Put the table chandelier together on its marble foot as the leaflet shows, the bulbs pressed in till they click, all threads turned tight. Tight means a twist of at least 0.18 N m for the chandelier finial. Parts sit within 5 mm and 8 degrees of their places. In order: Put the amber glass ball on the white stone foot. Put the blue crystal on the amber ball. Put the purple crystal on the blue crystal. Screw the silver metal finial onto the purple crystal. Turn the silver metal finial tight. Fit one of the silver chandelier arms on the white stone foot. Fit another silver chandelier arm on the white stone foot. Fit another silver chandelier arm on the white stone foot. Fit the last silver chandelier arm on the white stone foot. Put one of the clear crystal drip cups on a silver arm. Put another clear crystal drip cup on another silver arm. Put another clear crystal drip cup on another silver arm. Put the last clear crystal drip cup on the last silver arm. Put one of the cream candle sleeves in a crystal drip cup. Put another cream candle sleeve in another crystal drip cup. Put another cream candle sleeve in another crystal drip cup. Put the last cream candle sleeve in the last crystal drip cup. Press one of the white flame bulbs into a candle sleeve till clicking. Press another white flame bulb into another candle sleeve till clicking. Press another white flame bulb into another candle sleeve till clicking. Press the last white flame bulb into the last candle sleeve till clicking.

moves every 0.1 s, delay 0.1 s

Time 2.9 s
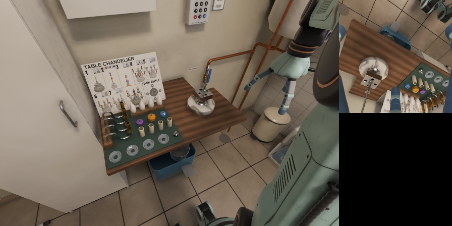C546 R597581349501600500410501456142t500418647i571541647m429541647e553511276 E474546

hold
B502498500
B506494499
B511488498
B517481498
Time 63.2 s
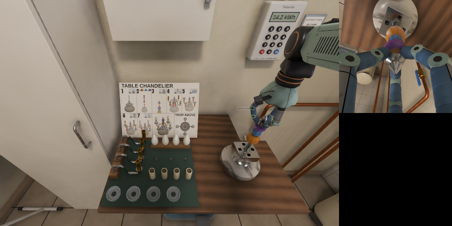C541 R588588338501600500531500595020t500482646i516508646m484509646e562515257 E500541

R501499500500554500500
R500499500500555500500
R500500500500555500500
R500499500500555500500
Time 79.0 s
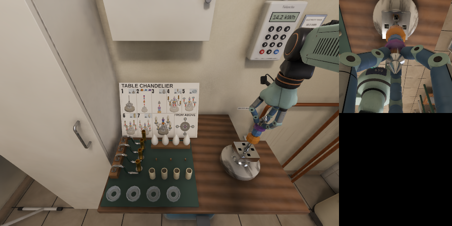C541 R589589338501600500585500447019t500483646i516509646m486509646e562515257 E500541

R500499501500533500500
R500499501500529500500t500524486i469485478m526478478
R501499501500525500500
R501499501500521500500i468487478m524476479
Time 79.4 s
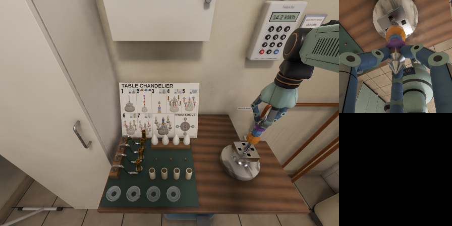C541 R588589338501600500545499411019t500483646i517507646m488511646e562515257 E500541

R501499501500518500500
R501499501500515500500
R501499501500513500500i466489478m522474479
R501499501500508500500
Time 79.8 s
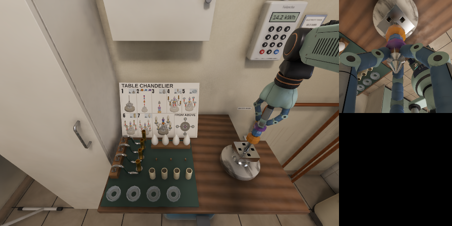C541 R588589338501600500521500402019t500483646i518506646m489512646e562515257 E500541

hold
Ri465490478m521472479
hold
Rt501518491i474489485m519479484
Rt500506497i490497496m506493496
Rt500499500i501500500m499500500
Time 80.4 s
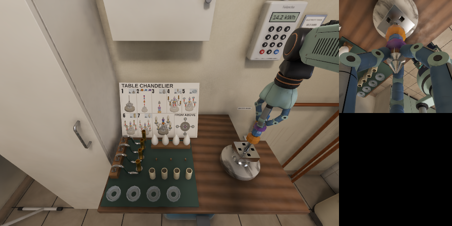C541 R588589338501600500517500402020t500483646i518506646m488512646e562515257 E500541

R502499501500501500500t500497500i502502500m497501500
Rt500495500i504503500m496502500
Rt500493500i505505500m492501500
Ri503505500m492500500
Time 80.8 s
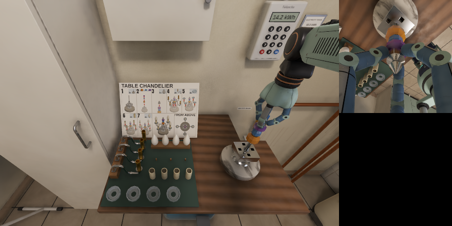C541 R589588338501600500516500401028t500478646i521508647m485515646e562515257 E500541

Rt500497500m493498500
R499498500m497498500
R500488499i500501500
R500474499500499500500
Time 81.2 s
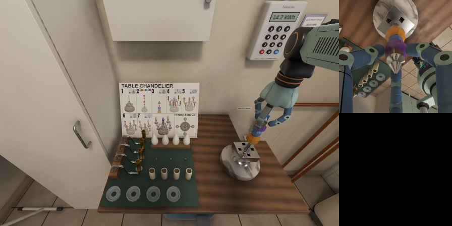C541 R588588338501600500516500401036t500474646i523512647m477514646e562515257 E500541

R497461500500491500500
R492454499500481500500t500503500i497499500m503498500
R482460498500472500500t500505498i491496497m507496497
R471471496500467500500t500503500i497499500m502499500
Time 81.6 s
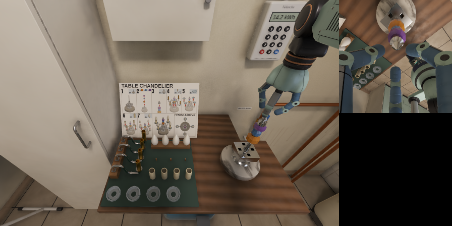C541 R586570338501600500535500406034t500475646i522512647m478512646e561514255 E500541

R465486496500466500500t500507498i490494496m509495496
R464496496500465501500t500499501i502501501m498501501
R465502496500465501500t500505498i493496497m507496497
R467506496500465501500t500497501i505503502m496502502
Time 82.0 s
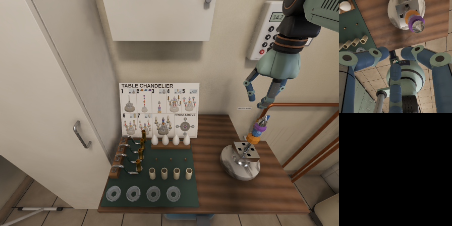C541 R571565336501600500577500437022t500480645i516509645m484510644e559513251 E500541

R469508496500465501500t500497501m497502502
R471509496500466501500t500496502
R471510496500466501500
R472510496500466501500
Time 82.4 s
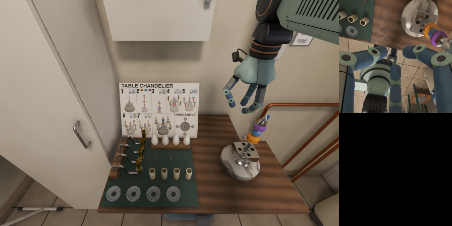C541 R558569335500600500599500485029t500477646i519511646m481511646e557512249 E500541

R473511496500465501500
R474511497501465501500
R475511497501465501500
R475512497500466501500
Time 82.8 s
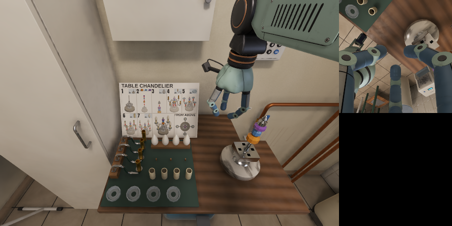C541 R547573334500600501595500531029t500477647i519511646m481511646e557512248 E500541

R475512497500466501500
R476512497501466501500
R476512497501465501500
R476513497500465501500
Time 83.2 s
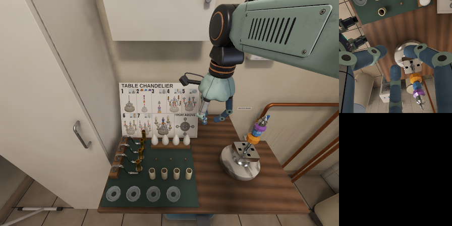C541 R535579332499600501562500579029t500477647i519511646m481511646e556512248 E500541

R476513497500466501500
R477513497501466501500
R477513497501466501500
R476513497501466501500
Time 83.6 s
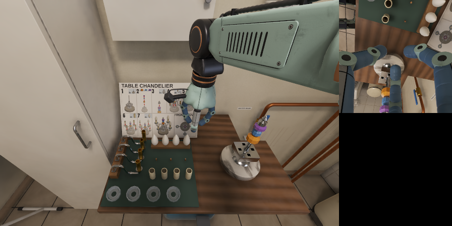C541 R525585331498600501513500599029t500477647i519511646m481511646e554513250 E500541

R476514497501465501500
R476515497501465501500
R476515497501466501500
R476515497501466501500
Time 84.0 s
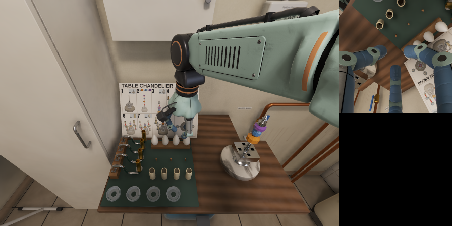C541 R514591330498600501461499592029t500477647i520511646m481511646e552514253 E500541

R476515497501465501500
R475516497501465501500
R474517497501465501500
R474518497502466501500
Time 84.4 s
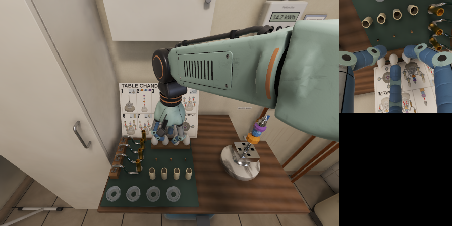C541 R503598329497600500420497560029t500477647i520511646m481511646e548516257 E500541

R473518496502465501500
R473519496501465501500
R472521496501465501500
R470523496502466501500
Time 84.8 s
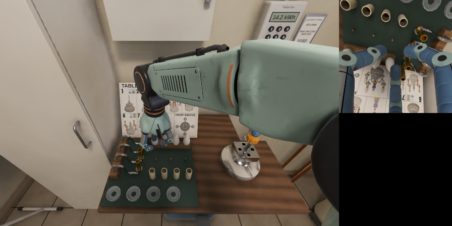C541 R491606327496600500401496511029t500477647i520511646m481511646e542518262 E500541

R469526496502466501500
R470528496502468501500
R477525497501475501500
R485519498501483501500
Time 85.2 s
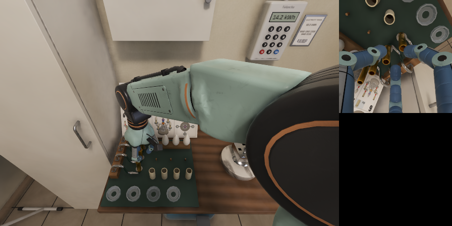C541 R478618325496600500408496462029t500477647i520511646m481511646e534523267 E500541

R493512500501491501500
R498506500501496500500
R500502500
hold
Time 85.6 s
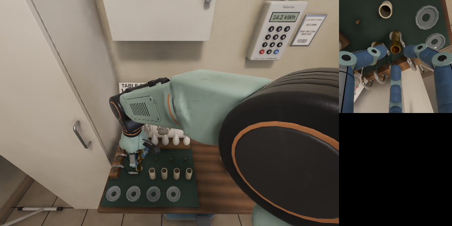C541 R475622325495600501413496450029t500477647i520511646m481511646e532524268 E500541

hold
R500510500
R500521500
R499529500
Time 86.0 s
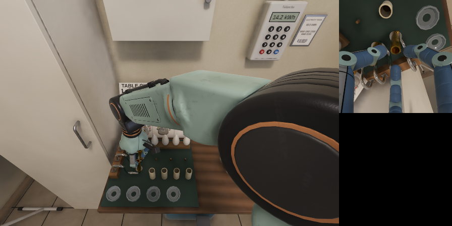C541 R475625325495600501413496451029t500477647i520511646m481511646e531525270 E500541

R498532500
R498530500
R499524500500499501500
R500513500
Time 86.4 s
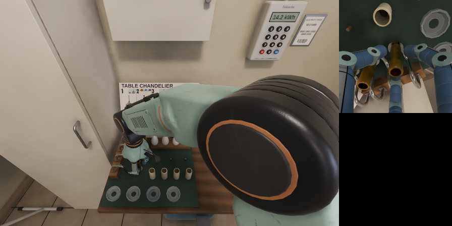C541 R475637325495600500413496451029t500477647i520511646m481511646e528528273 E500541

R500504499500500500500
hold
R500500500t500505500i496498500m504498500
hold
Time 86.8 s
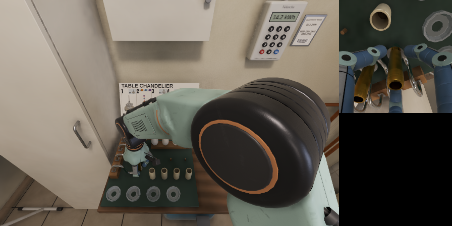C541 R474640325495600500414496450029t500477647i519511646m481511646e527529274 E500541

Rt500505500m504497500
Rt500505500i496498500m504497500
Rt500505500i496498500m504497500
Rt500505500i496498500m504498500
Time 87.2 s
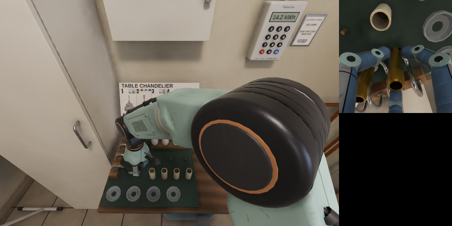C541 R475640325495600500414496450018t500484647i515509646m485508647e527529274 E500541

Rt500501500i499499500m501499500
Rt500508496i490494494m511494494
Rt500516491i480488487m520488487
Rt500521487i474485481m526485480
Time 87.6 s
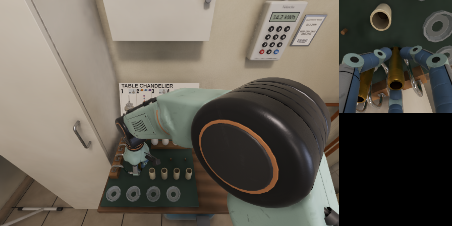C541 R475640325495600500414496450014t500486646i513508646m487508646e527529274 E500541

R500498500i475486482m525485481
R499491500500500499500i476486483
R498483500500500498500t500519489m525485482
R498478500500500498500
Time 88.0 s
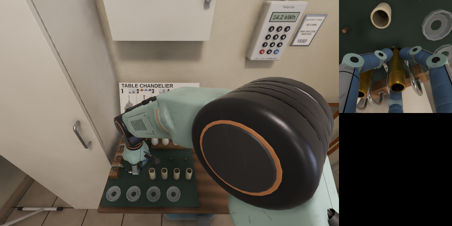C541 R474637325496600500413497450013t500487646i513508646m487508646e528528273 E500541

R501476500
R510473497
R520469495
R534471491
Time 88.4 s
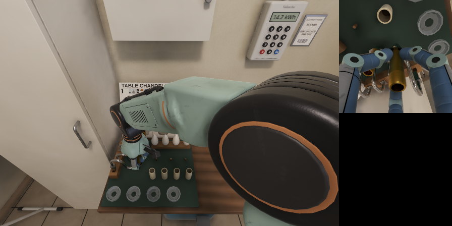C541 R478625324497600501413498450013t500487646i513508646m487508646e533523268 E500541

R545477489
R550482489
R552485489
R553487489500500499500
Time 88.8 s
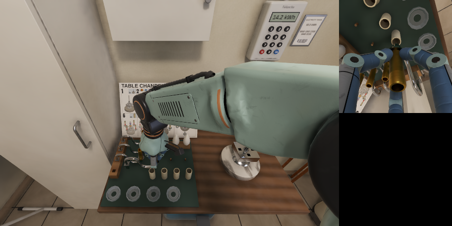C541 R499616319497600501413497450013t500487646i513508646m487508646e547515257 E500541

R554489490
R554491492
R553492493499500498500
R554492493
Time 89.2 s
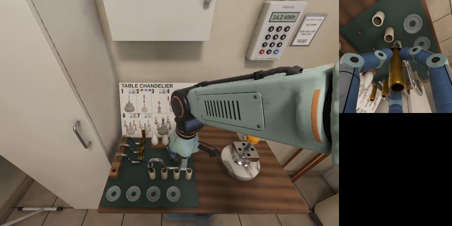C541 R522612315498600500413498450013t500487646i513508646m487508646e556511244 E500541

R555492494
R555493494
R554494495
R555494497
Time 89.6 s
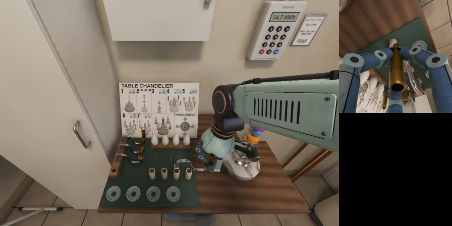C541 R546609312498600500413498450013t500487646i513508646m487508646e558510235 E500541

R555495498500500498500
R555496499t500518490i475487483
R555496500
R556496502
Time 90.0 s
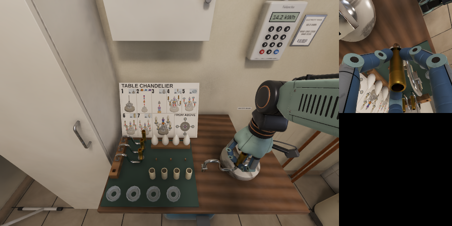C541 R570607311499600500413499450013t500487646i513508646m487508646e556510233 E500541

R556497503
R555498505500500498500
R556498507
R556499509
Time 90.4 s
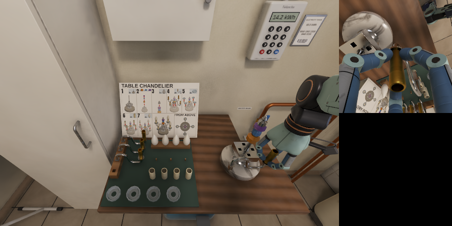C541 R593605312499600500413499450013t500487646i513508646m487508646e557511241 E500541

R555500511
R554501515
R552502520
R548505528
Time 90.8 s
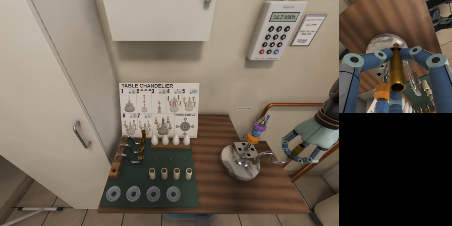C541 R616605318500600500413499450013t500487646i513508646m487507646e567515254 E500541

R542507533500500498500
R528508533
R515508530
R505507523
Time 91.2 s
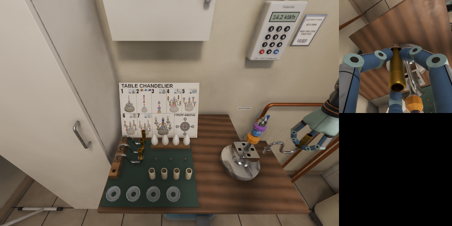C541 R629608332501600499413500450013t500487646i513508646m487507646e577522267 E500541

R500505517
R499503511
R499503507
R499501504
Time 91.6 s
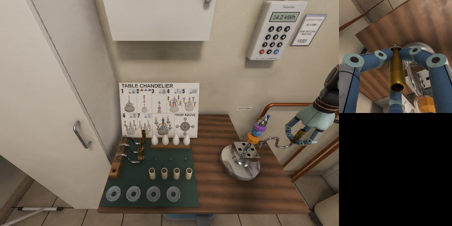C541 R629610337501600499413501450013t500487646i513508646m487507646e579524271 E500541

R499500502
hold
hold
R494502500500499501500
R488504500
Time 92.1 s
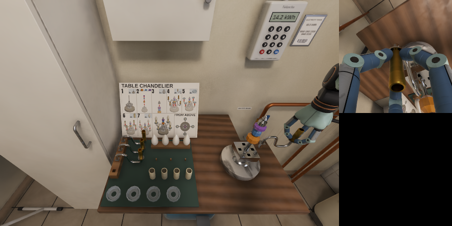C541 R629610338501600499413501450013t500487646i513508646m487507646e579524271 E500541

R485505501500498501500
R486505500
R492505500500499500500
R498505500
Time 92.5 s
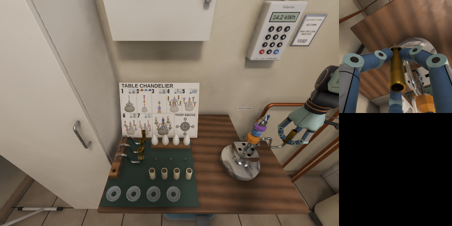C541 R623612338500600500414500448013t500487646i513508646m487507646e577523270 E500541

R500505500
R500505500
R500506500
R500507500
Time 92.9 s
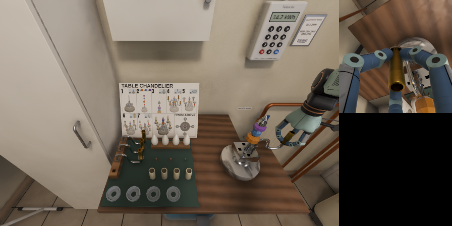C541 R623615338500600499415500448013t500487646i513508646m487507646e577524271 E500541

R500505500
hold
hold
hold
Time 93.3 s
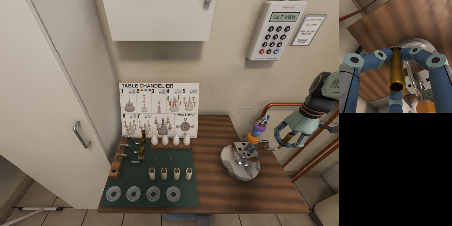C541 R623616338500600499415500448013t500487646i513508646m487507646e577524271 E500541

R501504500
R501509500
R500511500
R500509500500501500500t500514493i481489488m520488487
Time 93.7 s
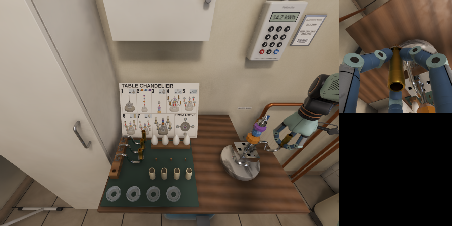C541 R623619338500600499415500448013t500487646i513508646m487507646e578524272 E500541

R500505499t500505498i493496497m507496497
R500502500t500499500i501501500m499500500
Rt500497500i502502500m497502500
Rt500496500i504503500m496503500
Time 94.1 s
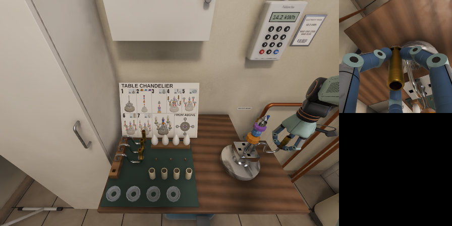C541 R623621338500600499414500449017t500484646i515509646m486508646e578525273 E500541

Rt500494500i505503500m495503500
hold
Ri502501500m498501500
R500498499
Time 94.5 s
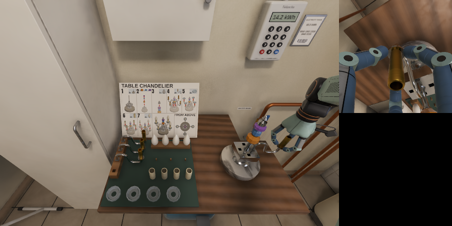C541 R623621338500600499414500449028t500478646i519511646m481511646e578525273 E500541

R500488500
R500474500
R500460499
R497451497t500499500i501500500m499501500
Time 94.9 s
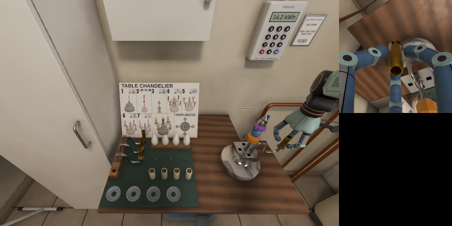C541 R623610338500600500414500449028t500478646i519511646m481511646e576523270 E500541

R489451490
R479458481
R468469473
R461478469
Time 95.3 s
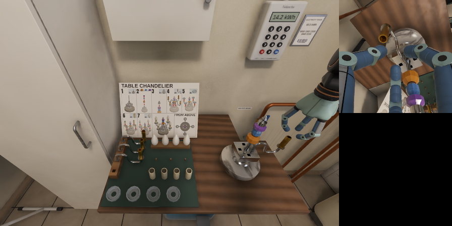C541 R614592330501600500414500449030t500477646i520511646m480512646e568516258 E500541

R457487470
R454493471
R452497474499500502500
R450500476
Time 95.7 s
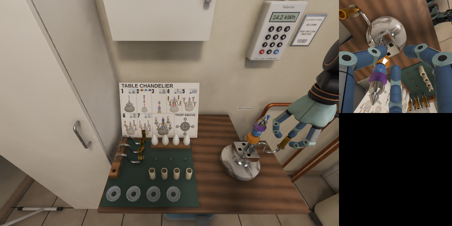C541 R594588318500600500414500449030t500477646i520511646m480512646e558511242 E500541

R449503479
R448505481
R447507485500501502500
R446508488
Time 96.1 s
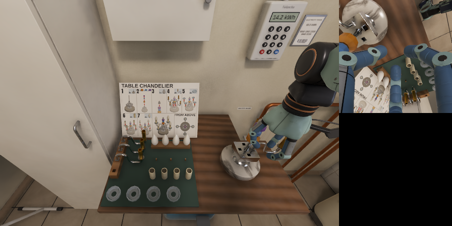C541 R572590310500600500414500449030t500477646i520511646m480512646e555509228 E500541

R446510491
R445511494
R445512498500500502500
R445513501
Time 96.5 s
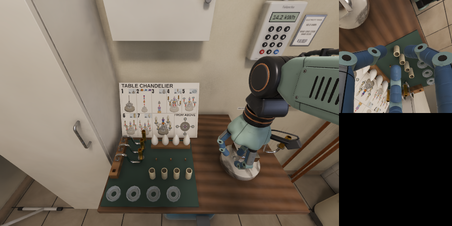C541 R549595307499600501414500450030t500477646i520511646m480512646e560509225 E500541

R446514504
R446515507499500502500
R447515510
R447516513500500502500
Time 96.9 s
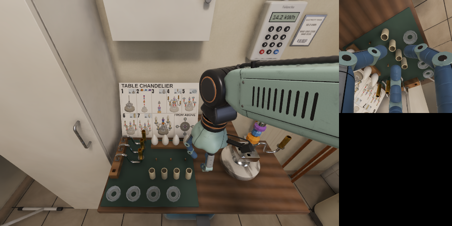C541 R526600310498600500414498450030t500477646i520511646m480512646e560510236 E500541

R448517516
R449517519500500502500
R450517522
R451518524500501502500
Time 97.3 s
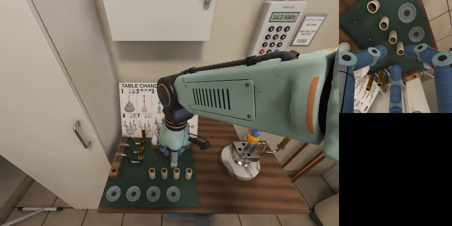C541 R504607319497600500414498450030t500477646i520511646m480512646e551514252 E500541

R453519526
R455519528501500502500
R457521530
R460522530
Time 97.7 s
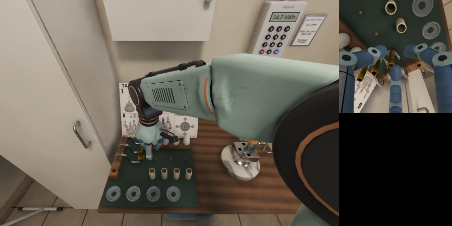C541 R485615331496600500413496450030t500477646i520511646m480512646e537522267 E500541

R470520525
R482517516
R491511508
R497506503
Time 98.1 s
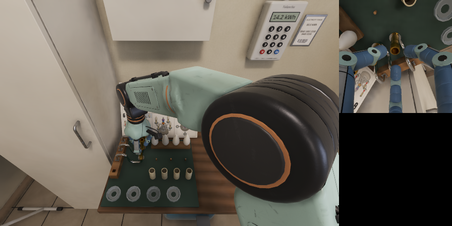C541 R476621338496600500413496450030t500477646i520511646m480512646e530528275 E500541

R499503501
hold
hold
hold
R499510500
